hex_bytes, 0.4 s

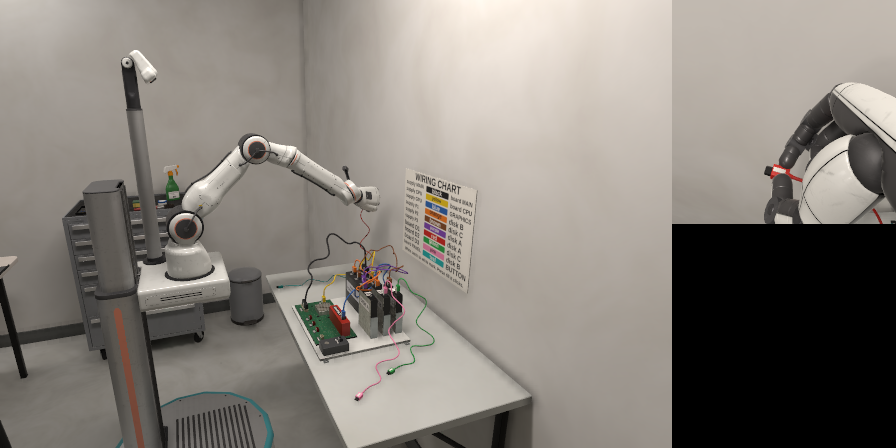R 110 453 1890, -24 40 88, 97 3 25, 1, tips 24 50 154, 26 80 157, 9 64 89, -14 60 80, -31 59 73. Base. Camera 814, 0 29 96, 100 1 0

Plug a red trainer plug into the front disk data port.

C0E7575DA7CE96381BFFF800800800800800800800800800800800800800800800800800800
